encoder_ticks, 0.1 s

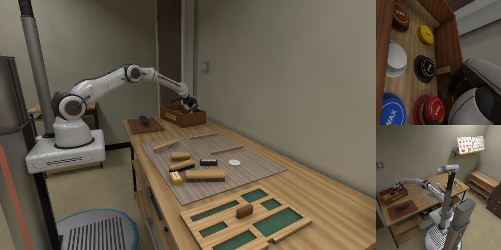R joints -23 60 51 9 30 -70, 872 359 51, 39 -20 -90, 45 90 0, 28, tips 23 33 155, 23 100 157, 9 64 89, -14 61 80, -31 59 72. Torso joints 478. Base. Camera 200 -1002 440, 40 87 -29, 91 -41 1
1789,2734,2629,2156,2389,1254,28,23,33,155,23,100,157,9,64,89,-14,61,80,-31,59,72,478,0,0,2048

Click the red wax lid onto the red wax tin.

1790,2733,2632,2160,2387,1251,13,25,48,150,25,86,152,9,64,89,-15,61,80,-30,59,72,478,0,0,2048
